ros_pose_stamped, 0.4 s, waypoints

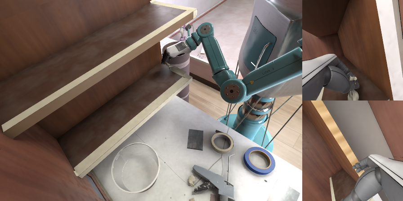R 440 -126 756, 10 95 -28, 100 -9 3, 96, tips 15 -12 123, 21 106 124, 4 106 125. L 536 -10 298, 58 -19 -80, -70 -62 -36, 0, tips 14 -42 124, 17 -51 125, 6 -45 63. Camera 502 651 777, 14 -65 -75, -99 -3 -16
right_pose: {position: {x: 0.4398, y: -0.1265, z: 0.7561}, orientation: {x: -0.585, y: -0.547, z: -0.451, w: 0.393}}
right_gripper: {position: 0.0960}
right_thumb: {thumb_x: 0.0150, thumb_y: -0.0120, thumb_z: 0.1231}
right_index: {index_x: 0.0212, index_y: 0.1056, index_z: 0.1243}
right_middle: {middle_x: 0.0040, middle_y: 0.1063, middle_z: 0.1253}
left_pose: {position: {x: 0.5363, y: -0.0102, z: 0.2978}, orientation: {x: -0.844, y: 0.431, z: -0.315, w: 0.050}}
left_gripper: {position: 0.0000}
left_thumb: {thumb_x: 0.0137, thumb_y: -0.0422, thumb_z: 0.1245}
left_index: {index_x: 0.0169, index_y: -0.0506, index_z: 0.1254}
left_middle: {middle_x: 0.0063, middle_y: -0.0447, middle_z: 0.0628}

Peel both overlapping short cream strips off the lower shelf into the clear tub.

right_pose: {position: {x: 0.4399, y: -0.1264, z: 0.7560}, orientation: {x: -0.585, y: -0.547, z: -0.451, w: 0.393}}
left_pose: {position: {x: 0.5271, y: 0.0329, z: 0.3152}, orientation: {x: -0.833, y: 0.418, z: -0.354, w: 0.083}}
left_thumb: {thumb_x: 0.0171, thumb_y: -0.0635, thumb_z: 0.1154}
left_index: {index_x: 0.0207, index_y: -0.0298, index_z: 0.1160}
left_middle: {middle_x: 0.0063, middle_y: -0.0448, middle_z: 0.0627}
